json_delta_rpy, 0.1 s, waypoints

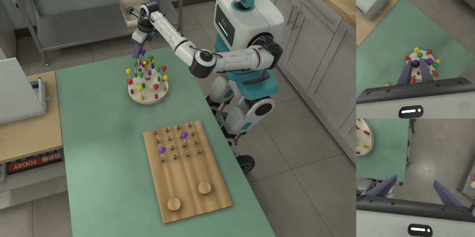R 370 -420 232, 0 0 -100, 0 -100 0, 128. L 547 -39 251, 26 -22 -94, -63 -78 1, 25. Base. Camera 676 1048 1148, -18 -59 -79, -96 29 0

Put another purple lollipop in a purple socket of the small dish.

{"right": {"position": {"x": 0.3, "y": 0.6, "z": 0.3}}, "left": {"position": {"x": 0.6, "y": 0.7, "z": -5.9}, "rotation": {"roll": 0.2, "pitch": -0.5, "yaw": 0.5}, "grip": 0.15}}
